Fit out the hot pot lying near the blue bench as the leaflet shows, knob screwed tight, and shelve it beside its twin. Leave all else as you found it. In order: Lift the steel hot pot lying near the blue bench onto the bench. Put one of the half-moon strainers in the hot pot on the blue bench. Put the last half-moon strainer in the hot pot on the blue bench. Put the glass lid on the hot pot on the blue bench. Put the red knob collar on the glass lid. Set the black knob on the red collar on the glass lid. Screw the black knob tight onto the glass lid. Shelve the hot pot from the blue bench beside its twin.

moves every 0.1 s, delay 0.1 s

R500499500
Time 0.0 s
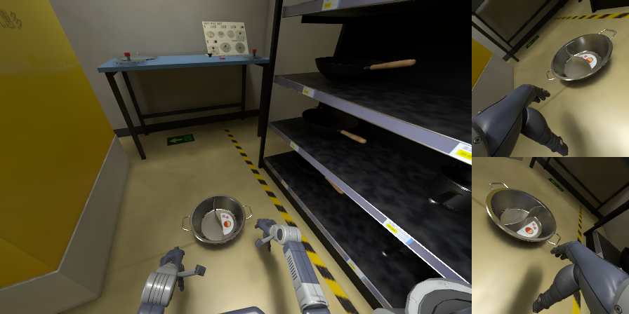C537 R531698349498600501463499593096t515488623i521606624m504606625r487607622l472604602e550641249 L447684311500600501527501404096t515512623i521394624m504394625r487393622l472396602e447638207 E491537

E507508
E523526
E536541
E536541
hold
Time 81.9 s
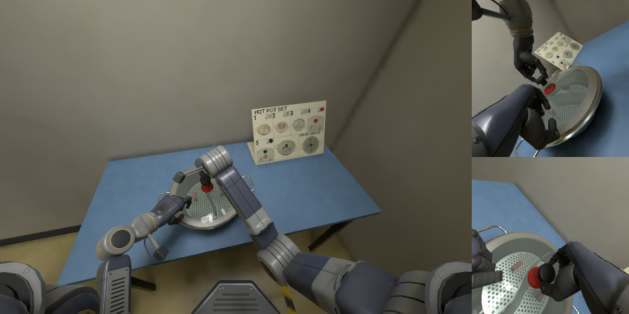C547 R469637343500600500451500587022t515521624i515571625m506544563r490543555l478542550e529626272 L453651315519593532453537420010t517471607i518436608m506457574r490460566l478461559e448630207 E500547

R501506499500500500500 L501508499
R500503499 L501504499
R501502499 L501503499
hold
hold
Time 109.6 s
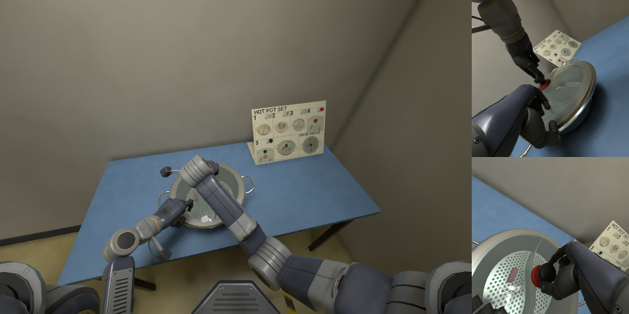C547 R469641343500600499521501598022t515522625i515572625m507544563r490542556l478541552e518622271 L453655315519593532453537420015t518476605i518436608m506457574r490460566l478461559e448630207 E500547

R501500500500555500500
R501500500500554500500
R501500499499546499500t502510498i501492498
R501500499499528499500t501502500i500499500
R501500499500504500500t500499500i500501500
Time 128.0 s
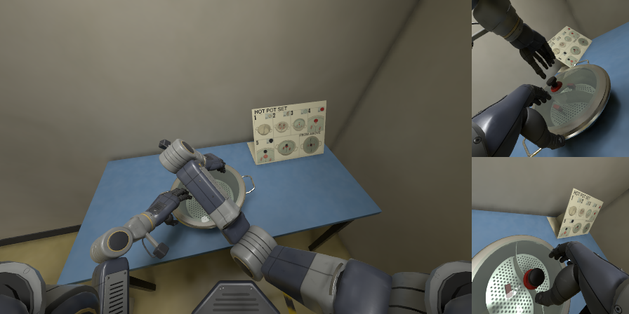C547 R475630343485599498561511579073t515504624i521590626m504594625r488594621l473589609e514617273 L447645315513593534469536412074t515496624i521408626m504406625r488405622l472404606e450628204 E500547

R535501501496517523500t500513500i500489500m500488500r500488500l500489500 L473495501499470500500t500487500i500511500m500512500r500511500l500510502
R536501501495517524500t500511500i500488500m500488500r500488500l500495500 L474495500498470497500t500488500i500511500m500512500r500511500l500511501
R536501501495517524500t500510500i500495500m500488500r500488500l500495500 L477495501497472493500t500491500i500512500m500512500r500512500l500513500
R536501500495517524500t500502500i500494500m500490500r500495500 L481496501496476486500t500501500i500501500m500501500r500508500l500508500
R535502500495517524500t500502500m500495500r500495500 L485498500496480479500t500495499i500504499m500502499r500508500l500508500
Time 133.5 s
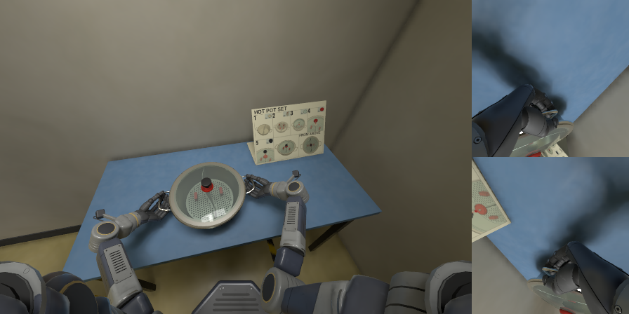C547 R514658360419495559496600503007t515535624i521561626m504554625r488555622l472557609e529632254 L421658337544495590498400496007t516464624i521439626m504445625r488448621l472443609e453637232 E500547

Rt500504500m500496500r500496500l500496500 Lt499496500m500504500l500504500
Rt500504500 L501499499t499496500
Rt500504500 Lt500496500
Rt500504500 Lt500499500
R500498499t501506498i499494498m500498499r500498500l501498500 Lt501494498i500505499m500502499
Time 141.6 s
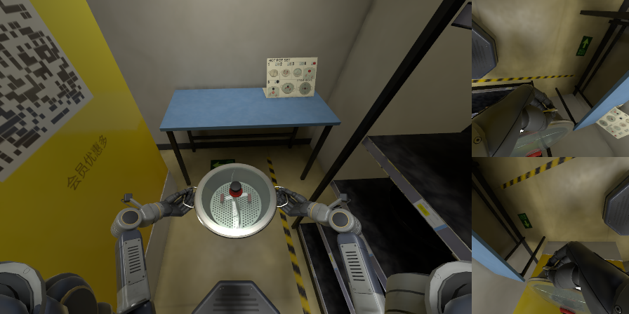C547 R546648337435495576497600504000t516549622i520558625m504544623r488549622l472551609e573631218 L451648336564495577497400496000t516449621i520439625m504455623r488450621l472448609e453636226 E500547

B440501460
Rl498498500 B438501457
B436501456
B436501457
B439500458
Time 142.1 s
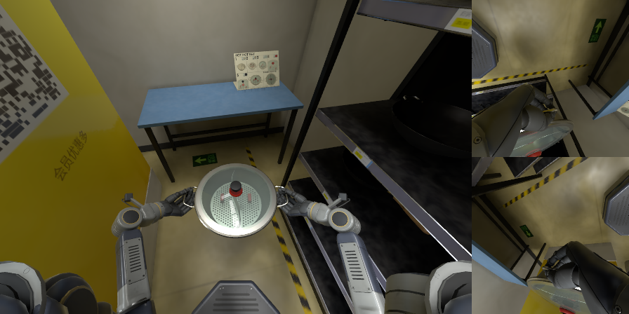C547 R546648338435495576497600504000t516548622i521558626m504544623r488549622l472551610e572632220 L451648337564495577497400496000t516449621i520439625m504455623r488450621l472448609e452636227 E500547

B443500461
B449500465
B457500470
Rr501496498l499498499 B466500476
B476500484
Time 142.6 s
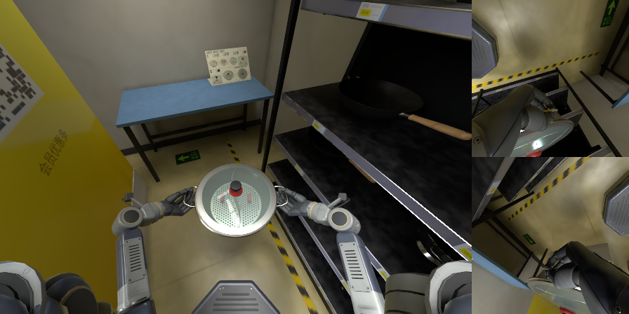C547 R546648338436494576497600504000t516548622i521558626m504544623r488549622l472551609e572632221 L451648338564495577497400496000t516449621i520439625m504455623r488450621l472448609e452636228 E500547

B487500491
B494499496
B492496494
B482492487
B471488479
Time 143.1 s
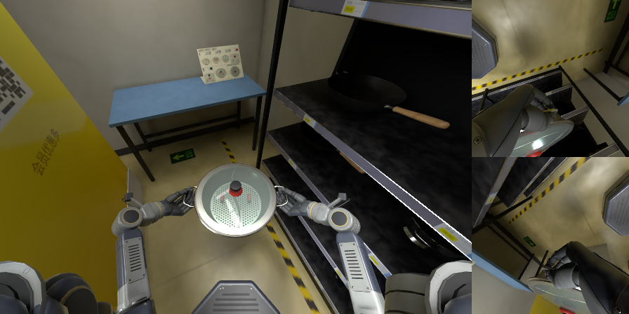C548 R546648337435495576497600503000t516549622i521558626m504544623r488549622l473551609e573632217 L452649337564495577497400497000t516449621i520439625m504455623r488450621l472448609e453636225 E500547

B461484472
B454481466
B448479462
B444478459
B441477457
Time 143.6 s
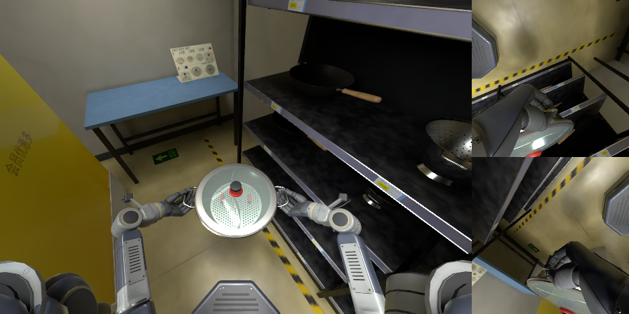C547 R546648337435495576497600504000t516549622i521558626m504544623r488549622l473551609e572632219 L451648337564495577497400496000t516449621i520439625m504455623r488450621l472448609e452636226 E500547

B440476456
Rt504517492i499483493l499498500 B440477456
B443478458
B448479462
B454481466
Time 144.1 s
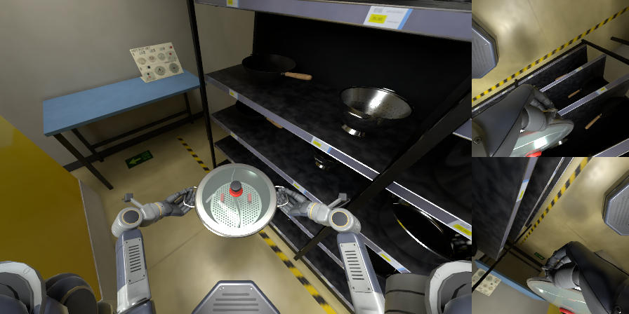C547 R546648338435494576496600504000t517548622i522558626m504543622r488549622l473551610e572632221 L451648338564495577497400496000t516449621i520439625m504455623r488450621l472448609e452636228 E500547

B462485471
B471488478
B480491485
B490496493
Rt503518491r500497499l499497499 B495497494
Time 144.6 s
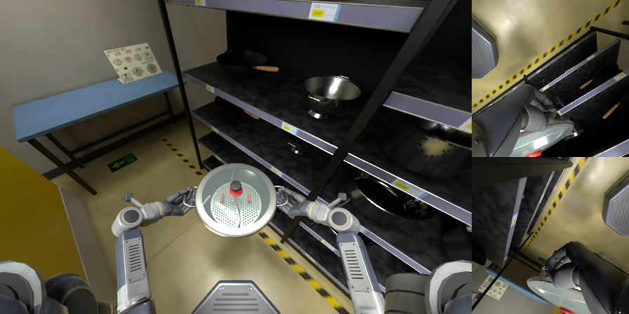C547 R546648339435494576496600504000t517548622i522558626m504543622r488548622l473551610e571632221 L451648338564495577497400496000t516449621i520439625m504455623r488450621l472448609e451636229 E500547

B490491486
B479482473
B469474461
B461468450
B455465443
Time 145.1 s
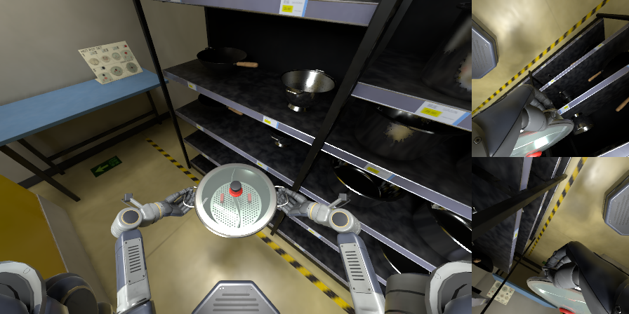C547 R547648337435495576497600504000t517548622i522558626m504543622r488548622l473550609e573631218 L452648336564495577497400496000t516449621i520439625m504455623r488450621l472448609e453636225 E500547

B452463440
B453463441
Li500513496l499502500 B456466444
B461470451
R498498499499500500500 B469476460
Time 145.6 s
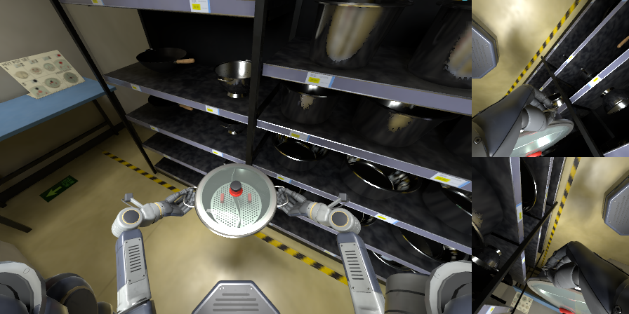C547 R546648338435494576496600504000t517548622i522558626m504543622r488548622l473550609e571632220 L451648338564495577497400496000t516449621i521439626m504455623r488450621l472448609e451636227 E500547

Rt504518491i498482492r501496498 B479482472
B489491485
B496495492
B495489487
L499499500500500499500 B489477474
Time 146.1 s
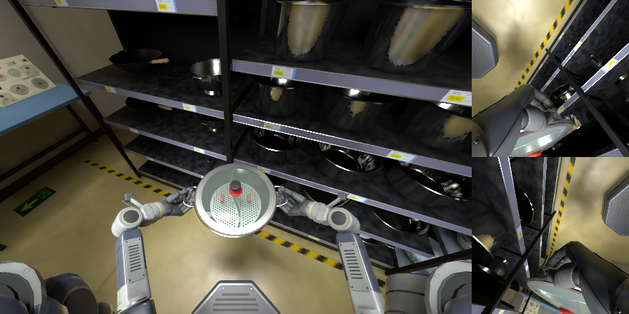C547 R547648338435496576498600504000t517548622i521558625m504543622r488548622l473550609e574632220 L452649337564495577496400496000t516449621i521439626m504455623r488450621l472448609e454636227 E500547

B481465461
B476456450
B472450443
B471448440
L496499500 B471449440
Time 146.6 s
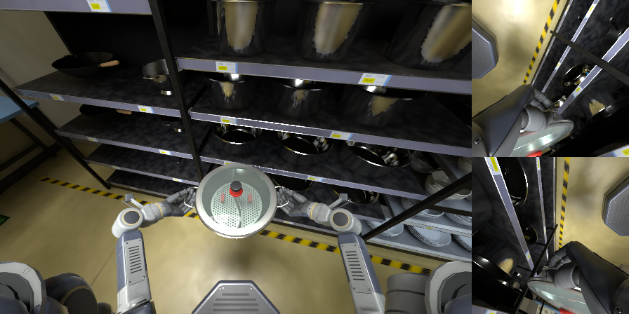C547 R546648338435495576497600504000t517548622i521558625m504543622r488548622l473550609e571632220 L451648337564495577497400496000t517449621i521439626m504455623r488450621l472448609e452636226 E500547

Rr500497499l500498499 B473452444
Lt500487494i500514495m500503499 B476458450
B481466460
B487477472
Lt501486493m501503498 B494488486
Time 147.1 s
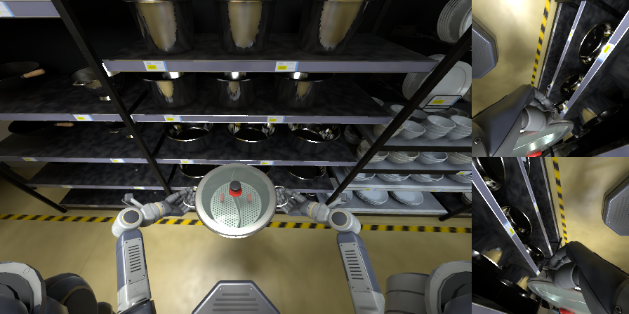C547 R545648338435495576497600504000t517548622i521558625m504543622r487548622l473550609e570632221 L450648338564495577497400495000t516450621i521439625m504456623r488450621l472448609e450636228 E500547

hold
hold
Rr501496498l498499500
hold
hold
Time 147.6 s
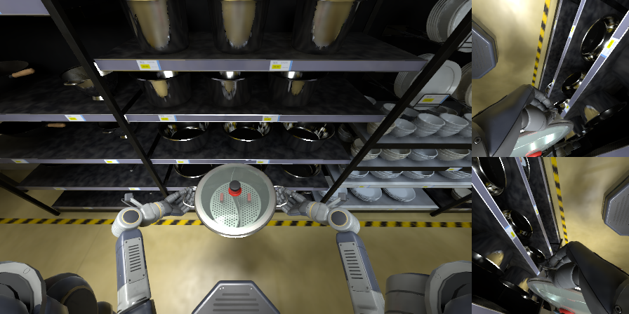C547 R546648338435495576497600504000t517548622i521558625m504543622r488548622l473550609e573632220 L452648337564494577496400496000t517450621i521439625m505456623r488450621l472448609e453636227 E500547

hold
hold
hold
hold
R500498498500500500500
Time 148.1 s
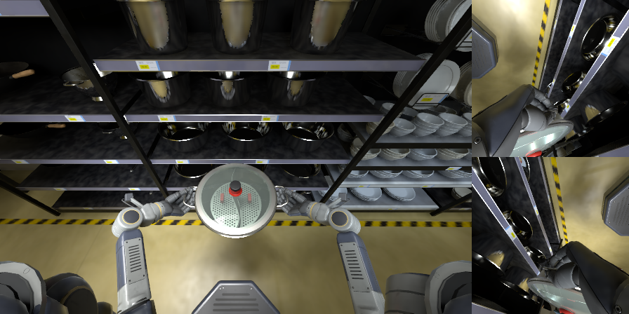C547 R546648338435495576497600504000t517548622i521558625m504543622r488548622l473550609e572632220 L452648337564494577497400496000t517450621i521439625m505456623r488450621l472448609e453636227 E500547

R500499498 L500499498
R500502498e499505501 L500502498e500504501
R500506498e499510502 L500506498e499509501
R500510498e499514502 L500510499e499513501
R500513498l500498499e499517502 L500513499500500499500e499517502
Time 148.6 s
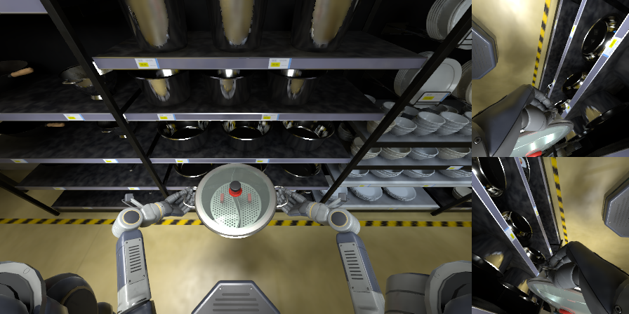C547 R546648338435495576498600504000t517548622i521558625m504543622r488548622l473550609e572632220 L452648337564494577497400495000t517450621i521439625m505456623r488450621l472448609e452636227 E500547

R500517498e499520501 L500517499l500502499e500520502
R500520498e499521501 L500520498e500521501
R499523498e499521501 L499523498e499520500
R500522498t505518491l498499500e499521501 L500522498e499520501
R500518499t504518491i499485494l496499500e499521502 L500519499e500520502
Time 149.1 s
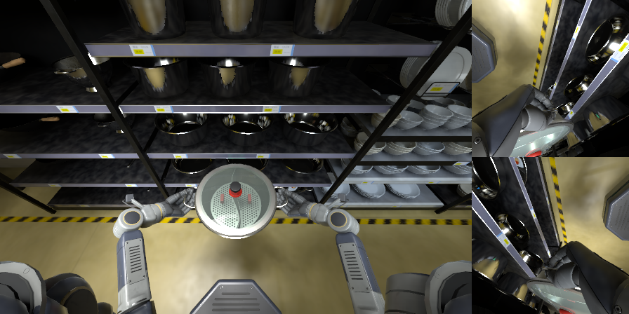C547 R546650338435495576498600504000t517548622i521558625m504543622r488548622l473550609e572632220 L452650337564494577497400495000t517450621i521439625m505456623r488450621l473449609e453636226 E500547

R500516499e499521502 L500517499e499520502
R499517498i499484494l498498500e498521501 L499517499e499520501
R500518498e498521501 L499518498l498502500e500520501
R500517498e499521502 L500517498e500520501
R500518498m501498499e499521502 L500518499e499520501
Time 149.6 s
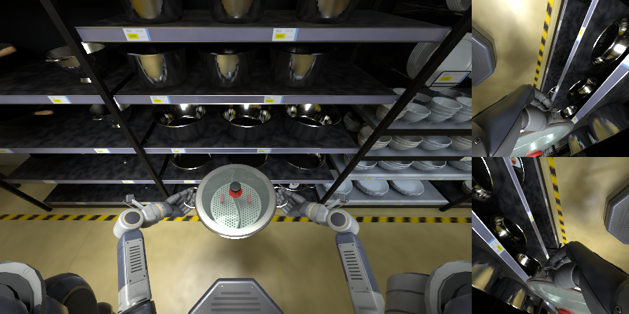C547 R546650338435495576498600504000t517548622i522558626m504543622r488548622l472550610e572632220 L452650337564494577497400495000t517450621i521439625m505456623r488450621l472449609e453636227 E500547

R500517498e499521502 L500517499e499520502
R500518499e499521502 L499518499e500520502
R499517499e499521502 L499517499e499520501
R500517498e499521501 L500517499e499520501
R500518498e499521501 L500518499e500520501
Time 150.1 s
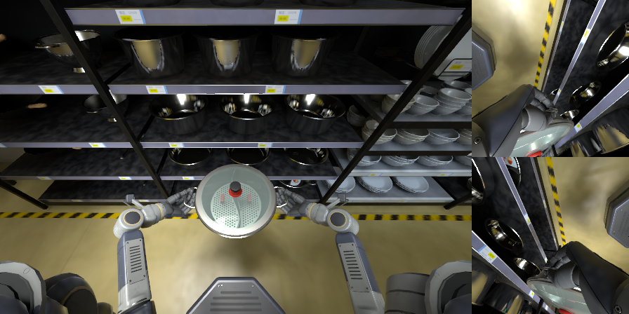C547 R546650338435495576498600504000t517548622i522558626m505543622r488548622l473550610e572632220 L452650338564494577497400495000t517450621i521439625m505456623r488450621l472449609e453636227 E500547

R500518498e499521501 L499518498e500520501
R500518499e499521501 L499518498e499520501
R500517499e499521502 L500517499e499520501
R500518498e499521501 L500518499e500520502
R500517498e499521501 L499517499e500520502
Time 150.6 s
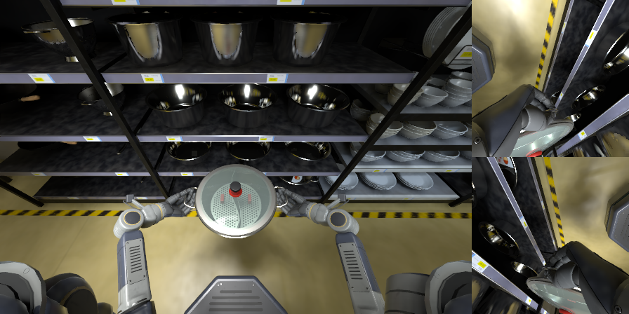C547 R546650338435495576498600504000t517548622i522558626m505543622r488548622l473550610e572632220 L452650337564494577497400495000t517450621i521439625m505456623r488450621l472449609e453636227 E500547

R500517498e499521501 L499517499e499520501
R500517499e499521502 L500517499e499520501
R500517499e499521502 L500517499e500520501
R500518499t502518491i498483493r500497499l499498499e499521501 L500518499e500520501
R500518498e499521501 L499518499e499520501
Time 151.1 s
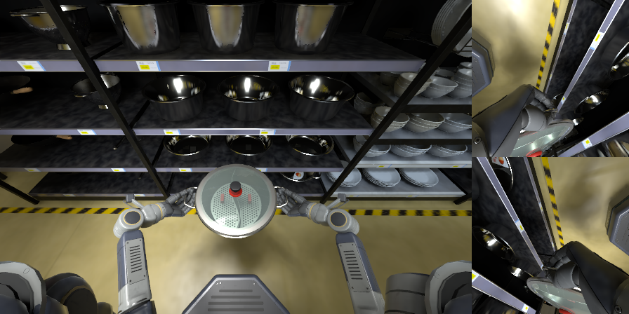C547 R546649338435495576498600504000t517548622i521558626m505543622r488548622l473550609e572632220 L452650338564494577497400495000t517450621i521439625m505456623r488450621l472449609e453636227 E500547

R500519498e499521501 L499519499e499520501
R499518498r501496498e499521501 L500518499e500520501
R500518499e499521501 L500518499e500520501
R500516499499500501500e499521502 L500516499e499520501
R500513499e499521502 L500513499e499520502
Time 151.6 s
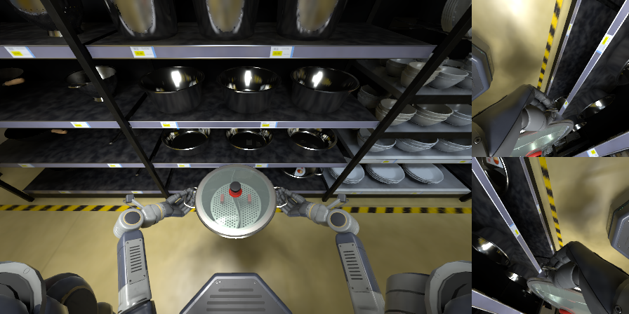C547 R546650338436496576498600504000t517548622i520558626m505543622r487548622l472550609e572632220 L452650337564494577497400495000t517450621i521439625m505456623r488450621l472449609e452636227 E500547

R499509499e498519502 L500509499e499519502
R499506498i500484494e499512501 L500506499e499512502
Re499505501 Le500505501
R500499499i500484493 L500499499
hold
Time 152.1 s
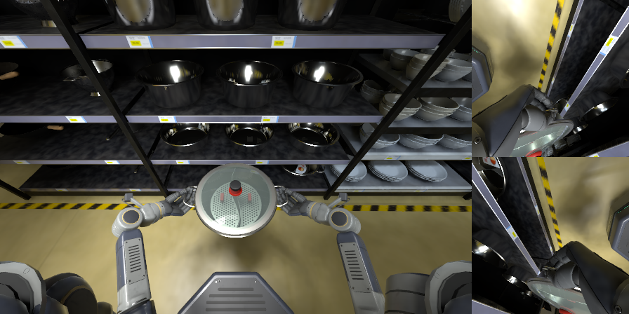C547 R546647338435496576498600504000t517548622i521558626m505543622r488548622l473550609e572632220 L452648337564494577497400495000t517450621i521439625m505456623r488450621l472449609e452636227 E500547

hold
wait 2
R500500499 L499500499
R500503499e499505500 L499503499e499505501
R500507499e499510500 L500506499e499510501
R500510498e499514500 L500510499e499514502
